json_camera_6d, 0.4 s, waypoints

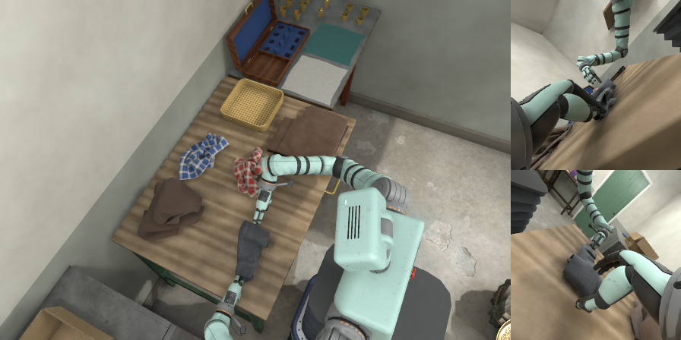R 26 172 1376, -5 68 73, -42 65 -63, 60, tips 13 3 104, 17 76 105, 3 76 105. L -48 400 1319, 26 -18 95, -21 95 23, 0, tips 11 -47 100, 18 -39 104, 2 -39 104. Base. Camera 2148, -5 -50 -86
{"right": {"position": [0.026, 0.172, 1.376], "rotation": [0.905, 0.342, -0.254, -0.423, 0.650, -0.631], "gripper": 0.060, "thumb": [0.013, 0.003, 0.104], "index": [0.017, 0.076, 0.105], "middle": [0.003, 0.076, 0.105]}, "left": {"position": [-0.048, 0.400, 1.319], "rotation": [0.944, 0.256, -0.206, -0.207, 0.950, 0.234], "gripper": 0.000, "thumb": [0.011, -0.047, 0.100], "index": [0.018, -0.039, 0.104], "middle": [0.002, -0.039, 0.104]}, "base": [0.000, 0.000, 0.000]}

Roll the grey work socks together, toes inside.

{"right": {"position": [0.021, 0.189, 1.388], "rotation": [0.897, 0.359, -0.257, -0.421, 0.521, -0.743], "gripper": 0.060, "thumb": [0.013, 0.003, 0.104], "index": [0.017, 0.076, 0.105], "middle": [0.003, 0.076, 0.105]}, "left": {"position": [-0.048, 0.400, 1.320], "rotation": [0.944, 0.256, -0.207, -0.206, 0.950, 0.233], "gripper": 0.000, "thumb": [0.017, -0.068, 0.086], "index": [0.015, -0.021, 0.094], "middle": [0.004, -0.032, 0.099]}, "base": [0.000, 0.000, 0.000]}
